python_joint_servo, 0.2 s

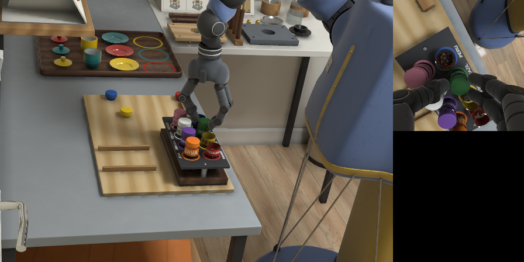R joints 124 7 -105 117 -62 28 45, 526 160 126, -7 3 -100, -93 37 7, 30, tips 0 -27 175, 15 25 177, -15 26 178. Torso joints 507. Base. Camera 727 1701 960, -10 -86 -49, -99 4 13
arm.servo_j([2.170, 0.119, -1.825, 2.044, -1.079, 0.495, 0.783])
arm.gripper.move(0.030)
arm.move_thumb(0.000, -0.027, 0.175)
arm.move_index(0.015, 0.025, 0.177)
arm.move_middle(-0.015, 0.026, 0.178)
torso.move(0.507)
base.move(0.000, 0.000, 0.000)

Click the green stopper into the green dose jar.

arm.servo_j([2.192, 0.142, -1.822, 2.026, -1.096, 0.531, 0.746])
arm.gripper.move(0.035)
arm.move_thumb(0.000, -0.028, 0.175)
arm.move_index(0.015, 0.028, 0.177)
arm.move_middle(-0.015, 0.029, 0.178)
